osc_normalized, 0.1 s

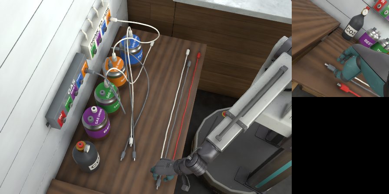R 300 598 817, 3 14 -99, 96 27 7, 27, tips 16 27 121, 24 69 123, 6 69 123, -8 31 78, -18 32 70. Base. Camera 177 926 2155, 26 -42 -87, -85 -53 0

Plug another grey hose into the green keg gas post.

[-0.003, 0.019, -0.058, -0.001, -0.001, -0.025, 0.41, 0.000, 0.000, 0.000, 0.000, 0.000, 0.000, 0.000, 0.000, 0.000, 0.000, 0.000, 0.000, 0.000, 0.000, 0.000, 0.000, 0.000, 0.000]
